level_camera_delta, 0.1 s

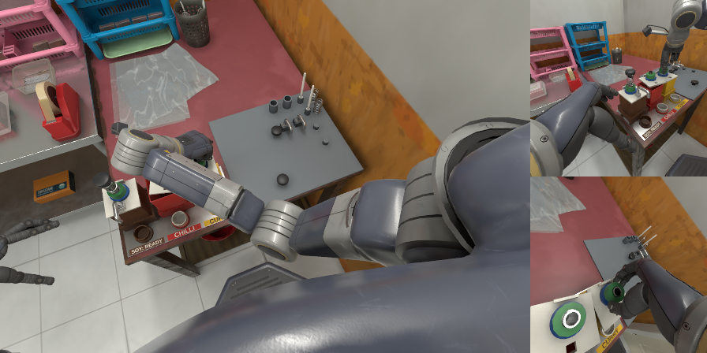R -183 607 345, 0 100 0, 56 1 83, 35, tips 15 20 124, 24 70 125, 6 71 125, -10 42 56, -22 42 51. L -463 572 96, 55 79 26, 8 26 -96, 96, tips 15 12 123, 21 -106 124, 4 -106 125, -13 -107 122, -28 -104 102. Base. Head -22 64. Camera 764, 0 90 44, 100 0 0

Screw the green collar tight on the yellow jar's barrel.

R498501500500482500499t500499500i500501500m500501500r499500501l500500500 L499500500 B500500500
